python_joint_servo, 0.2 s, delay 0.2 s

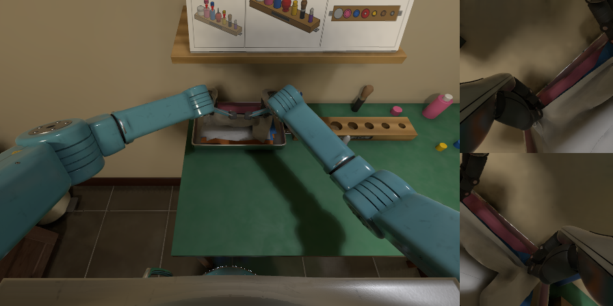R joints 44 8 -38 68 1 -57 39, 642 -120 814, 15 0 -99, 99 -2 15, 0, tips 14 43 123, 22 49 125, 5 52 124. L joints 66 10 -82 60 20 -52 69, 647 59 814, 15 0 -99, -99 2 -15, 0, tips 14 -49 120, 22 -56 126, 4 -57 125. Torso joints 318. Base. Head 0 57. Camera 134 0 1360, 54 0 -84, 0 -100 0
right.servo_j([0.776, 0.144, -0.671, 1.188, 0.021, -1.001, 0.686])
right.gripper.move(0.000)
right.move_thumb(0.014, 0.043, 0.123)
right.move_index(0.022, 0.049, 0.125)
right.move_middle(0.005, 0.052, 0.124)
left.servo_j([1.157, 0.181, -1.433, 1.042, 0.341, -0.913, 1.206])
left.gripper.move(0.000)
left.move_thumb(0.014, -0.049, 0.120)
left.move_index(0.022, -0.056, 0.126)
left.move_middle(0.004, -0.057, 0.125)
torso.move(0.318)
base.move(0.000, 0.000, 0.000)
head.move(-0.001, 1.000)

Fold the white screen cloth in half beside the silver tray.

right.servo_j([0.794, 0.132, -0.669, 1.137, 0.030, -0.977, 0.678])
right.move_thumb(0.020, 0.073, 0.107)
right.move_index(0.017, 0.024, 0.112)
right.move_middle(0.005, 0.042, 0.119)
left.servo_j([1.159, 0.159, -1.429, 0.993, 0.360, -0.893, 1.186])
left.move_thumb(0.019, -0.072, 0.107)
left.move_index(0.019, -0.030, 0.113)
left.move_middle(0.005, -0.046, 0.119)
